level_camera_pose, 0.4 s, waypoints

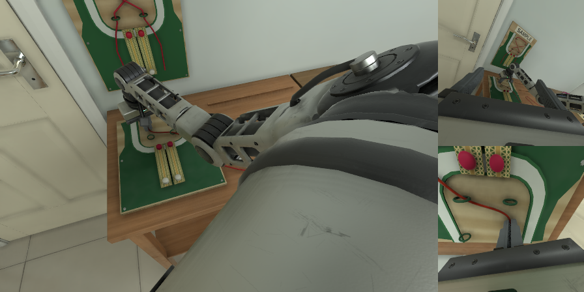R -238 516 487, -9 99 14, -82 0 -58, 3. L -339 195 74, 8 7 99, 94 -32 -6, 110. Base. Head -52 52. Camera 1342, 0 79 62, 100 0 0
R440629372491599514418500442003 L415549268508507599594468494110 B500500500 E500500

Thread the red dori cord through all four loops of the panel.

R437629375494599515408500460000
